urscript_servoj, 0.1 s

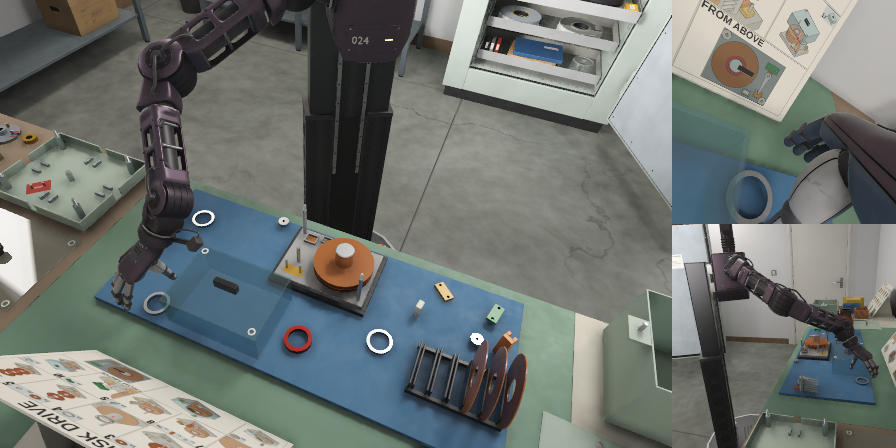R joints 45 61 -70 69 35 -53 85, 499 -489 68, 0 0 -100, 58 -81 0, 81, tips 12 -10 103, 18 89 104, 4 89 105, -11 89 102, -24 86 87. Torso joints 825. Base. Camera 1006 -228 799, -66 13 -74, 14 99 5
servoj([0.7796, 1.0592, -1.2236, 1.2049, 0.6036, -0.9174, 1.4906])
rq_move(0)
set_thumb([0.012, -0.010, 0.103])
set_index([0.018, 0.089, 0.104])
set_middle([0.004, 0.089, 0.105])
set_ring([-0.011, 0.089, 0.102])
set_little([-0.024, 0.086, 0.087])
set_torso([0.825])
set_base([0.000, 0.000, 0.0000])

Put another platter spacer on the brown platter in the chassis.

servoj([0.7677, 1.0419, -1.2245, 1.1747, 0.5947, -0.8961, 1.4946])
rq_move(36)
set_thumb([0.012, 0.001, 0.104])
set_index([0.018, 0.080, 0.105])
set_middle([0.004, 0.077, 0.105])
set_ring([-0.011, 0.077, 0.102])
set_little([-0.024, 0.079, 0.090])
set_base([0.000, 0.000, 0.0002])
